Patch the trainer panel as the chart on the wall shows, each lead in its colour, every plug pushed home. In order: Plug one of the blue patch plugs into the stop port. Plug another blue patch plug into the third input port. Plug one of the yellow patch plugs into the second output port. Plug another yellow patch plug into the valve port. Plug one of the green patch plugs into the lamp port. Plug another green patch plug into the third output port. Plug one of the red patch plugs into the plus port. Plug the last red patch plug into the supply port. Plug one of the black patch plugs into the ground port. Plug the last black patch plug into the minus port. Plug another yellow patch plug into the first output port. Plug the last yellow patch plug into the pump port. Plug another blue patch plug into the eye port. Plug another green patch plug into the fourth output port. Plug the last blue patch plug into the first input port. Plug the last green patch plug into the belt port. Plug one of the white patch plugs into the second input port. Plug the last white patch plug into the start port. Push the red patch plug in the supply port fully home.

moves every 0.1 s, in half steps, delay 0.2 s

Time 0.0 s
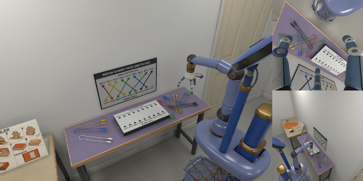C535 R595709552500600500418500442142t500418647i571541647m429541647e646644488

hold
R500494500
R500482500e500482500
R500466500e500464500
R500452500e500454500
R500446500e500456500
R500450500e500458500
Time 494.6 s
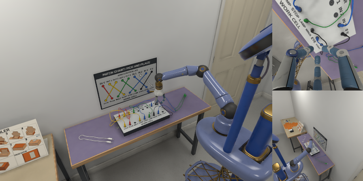C535 R534743552500600500558500582027t500479646i519511647m481511647e613666539

hold
hold
hold
hold
R500500500500502500500
R501502502504506498500
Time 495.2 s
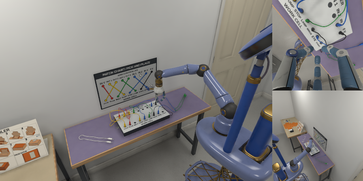C535 R534738552500600500558500582027t500479646i519511647m481511647e613664538

R501504506506512499500
R501504511510520497500e490486485
R502504517514526497500e484478477
R504502521519532497500e481472471
R504498527524540499500e480468465
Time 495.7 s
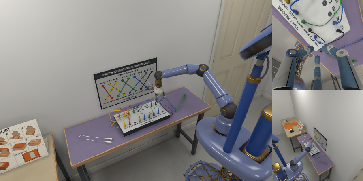C535 R534739553501600504564496576027t500479646i519511647m481511647e612663537

R507488537528546502500e479464459
R511478544532552506500e483458453
R513466554535558512500e484454445
R520456562538560517500e487454442
R530460572539554516500e488462445
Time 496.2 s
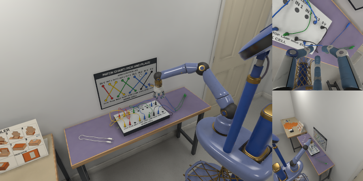C535 R536737564507596527590483539027t500479646i519511647m481511647e608654527

R554488585538538505500e485478461
R584532597535516485500e479498479
R615564604529498465500e470516495
R633572601523486453500e465524497
R624558586523468448500e462518486
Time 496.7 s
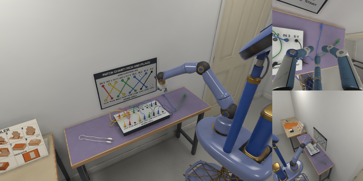C535 R551735586517583553598479502027t500479646i519511647m481511647e604647516

R567532549521436453500e467494461
R487510497511402463500e486470440
R425494453498384470500
R399486428494380470500
R393478415495380467500e546456475
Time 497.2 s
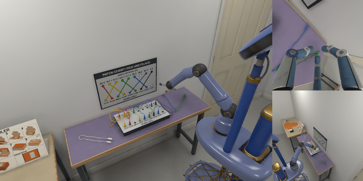C535 R565744599509566575571443542027t500479646i519511647m481511647e597647509

R396478404495382469500
R405484404495384471500
R419498415487392475500
R444510438479406477500e519506533
R476514461477420476500e515516548
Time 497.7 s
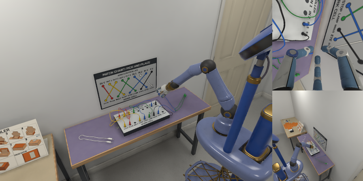C535 R538740576457574552486438577027t500479646i519511647m481511647e606637502

R512516479475434472500e515520553
R537514488477444471500e512522550
R556512496479452468500e512522546
R570508505481458467500e512522541
R580504516485466465500e511522539
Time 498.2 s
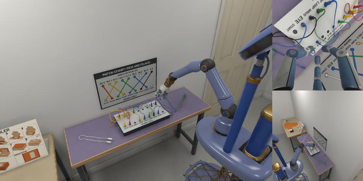C535 R538743567458590507430462560027t500479646i519511647m481511647e609641512

R587498530489476465500e511520535
R593490547494488465500e511518530
R592484563500500469500e511514526
R588480572506510472500e510512520
R573478569512514479500e509508513
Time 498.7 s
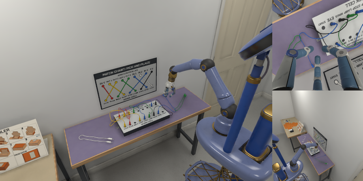C535 R558743573484598492412489546027t500479646i519511647m481511647e613645520

R554482554511512486500
R530490532507508492500
hold
R502500504
R500498500
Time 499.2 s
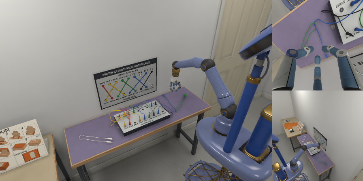C535 R575738588499600500416500554027t500479646i519511647m481511647e615647524

hold
R503502501502496499500
R516512510510478493500
R530522519516462487500
R538522521519452484500
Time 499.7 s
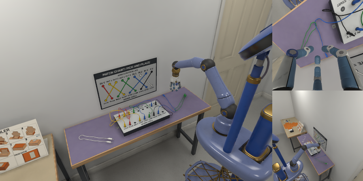C535 R575739589500600501415500552027t500479646i519511647m481511647e615647524

R540520522521446479500
R540516522520446477500
R539514521518446473500
R540512522517448471500
R540512522516448470500
